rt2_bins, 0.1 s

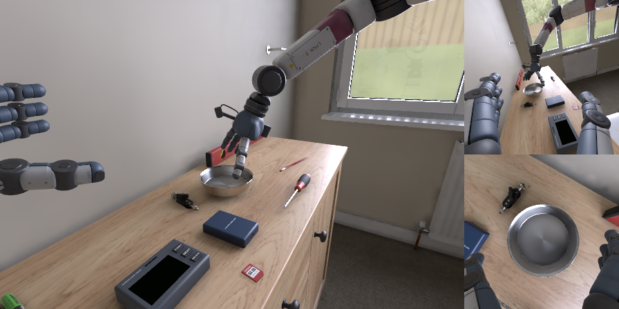R 588 -304 79, 33 24 -91, 59 -81 0, 126, tips 0 -98 129, 23 98 132, 0 96 133, -23 97 132. L 549 102 261, -14 -99 -7, -94 15 -29, 126, tips 0 76 145, 23 -74 147, 0 -74 147, -23 -74 147. Camera 261 209 326, 50 -79 -34, -85 -53 -2

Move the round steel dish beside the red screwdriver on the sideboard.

0 128 128 128 128 128 128 0 128 128 128 128 128 128 128 128 128 128 128 128 128 128 128 128 128 128 0 128 128 128 128 128 128 128 128 128 128 128 128
